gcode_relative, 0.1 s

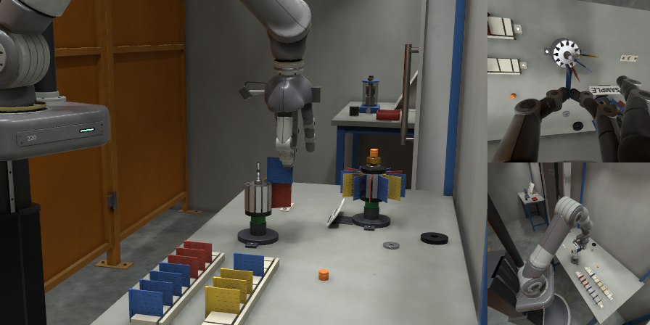R 447 393 1047, -6 12 -99, -39 91 13, 0, tips 0 -11 175, 30 95 176, 0 9 177, -30 94 176. Base. Camera 1180 -692 1296, -61 77 -20, 79 62 0

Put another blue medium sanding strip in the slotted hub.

G91 G1 X-0.1 Y0.3 Z-2.6
